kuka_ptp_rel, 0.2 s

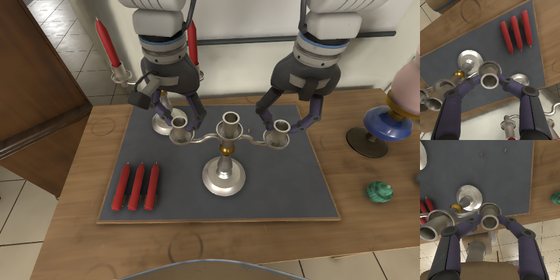R joints 139 15 -116 111 -62 37 -74, 346 -144 236, 0 1 -100, -19 -98 -1, 22, tips 0 -20 145, 0 19 146. L joints 139 -2 -118 96 -55 43 79, 357 56 235, 0 0 -100, 36 93 0, 22, tips 0 19 145, 0 -19 146. Torso joints 450. Base. Head -1 54. Camera 100 -1 530, 59 -1 -81, -1 -100 0

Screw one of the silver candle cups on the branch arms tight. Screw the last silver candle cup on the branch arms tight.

R: PTP_REL {A1 -0.89, A2 0.44, A3 1.34, A4 -0.16, A5 -1.72, A6 -0.32, A7 23.54}
R: GRIP(7.5)
L: PTP_REL {A1 3.26, A2 -1.40, A3 -4.47, A4 0.97, A5 7.19, A6 2.12, A7 -21.22}
L: GRIP(7.4)
